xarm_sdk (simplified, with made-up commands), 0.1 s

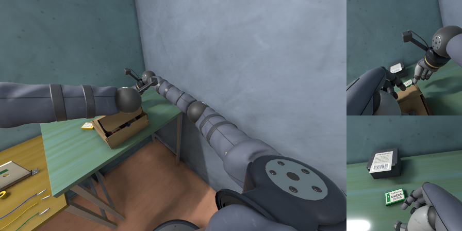R 753 -129 55, -9 66 -74, 98 -10 -20, 13, tips 16 27 124, 15 68 125, 7 44 74, -10 40 66, -22 39 59. L 594 -130 143, 42 -25 -87, -90 -23 -37, 30, tips 15 -15 125, 15 -76 125, 6 -44 74, -10 -40 66, -21 -39 60. Base. Camera 120 -47 445, 64 -42 -65, -55 -83 0
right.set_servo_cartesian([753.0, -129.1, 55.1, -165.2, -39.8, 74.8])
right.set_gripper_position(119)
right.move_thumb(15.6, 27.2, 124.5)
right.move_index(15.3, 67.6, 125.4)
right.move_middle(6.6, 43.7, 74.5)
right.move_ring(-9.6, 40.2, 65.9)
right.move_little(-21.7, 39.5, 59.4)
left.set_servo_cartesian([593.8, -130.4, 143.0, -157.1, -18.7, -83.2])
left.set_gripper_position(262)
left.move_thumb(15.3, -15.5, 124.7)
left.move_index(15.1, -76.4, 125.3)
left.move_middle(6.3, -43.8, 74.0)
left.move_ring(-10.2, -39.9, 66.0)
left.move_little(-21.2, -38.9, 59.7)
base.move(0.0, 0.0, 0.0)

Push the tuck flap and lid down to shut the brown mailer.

right.set_servo_cartesian([753.0, -129.4, 54.5, -165.3, -39.8, 74.8])
right.set_gripper_position(158)
right.move_thumb(13.7, 22.2, 124.9)
right.move_index(15.2, 67.2, 125.3)
right.move_middle(6.5, 43.0, 74.0)
right.move_little(-21.5, 39.5, 59.5)
left.set_servo_cartesian([596.5, -129.8, 141.3, -156.9, -18.5, -83.0])
left.set_gripper_position(120)
left.move_thumb(14.3, -23.5, 123.7)
left.move_index(15.1, -76.5, 125.4)
left.move_middle(6.3, -43.8, 74.1)
left.move_ring(-10.2, -39.8, 66.0)
left.move_little(-21.6, -38.8, 59.7)
